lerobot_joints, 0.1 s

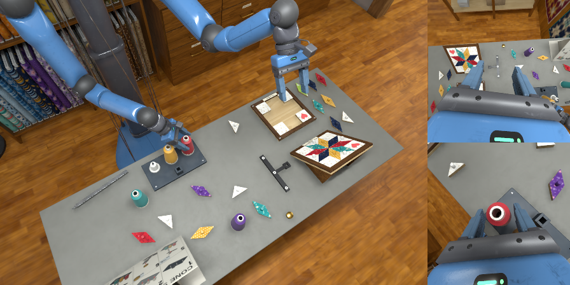R joints -28 8 90 17 -65 151, 521 85 988, 36 49 -79, 81 -59 0, 63. L joints 17 57 81 14 -104 155, 749 367 1374, 59 -6 -81, -24 -97 -10, 63. Torso joints 845. Base. Camera 1042 -123 2005, -39 27 -88, 54 84 1
{"right_j1.pos": -27.9, "right_j2.pos": 8.4, "right_j3.pos": 90.0, "right_j4.pos": 17.1, "right_j5.pos": -64.9, "right_j6.pos": 151.4, "right_grip.pos": 67, "left_j1.pos": 17.0, "left_j2.pos": 56.9, "left_j3.pos": 81.4, "left_j4.pos": 13.8, "left_j5.pos": -103.9, "left_j6.pos": 155.0, "left_grip.pos": 67, "t1.pos": 845.0, "forward.pos": 0.0, "left.pos": 0.0, "turn_left.pos": 0.0}

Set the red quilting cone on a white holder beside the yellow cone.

{"right_j1.pos": -27.9, "right_j2.pos": 8.4, "right_j3.pos": 90.0, "right_j4.pos": 17.1, "right_j5.pos": -64.8, "right_j6.pos": 151.4, "right_grip.pos": 79, "left_j1.pos": 17.0, "left_j2.pos": 56.9, "left_j3.pos": 81.4, "left_j4.pos": 13.8, "left_j5.pos": -103.9, "left_j6.pos": 155.0, "left_grip.pos": 67, "t1.pos": 845.0, "forward.pos": 0.0, "left.pos": 0.2, "turn_left.pos": 0.0}
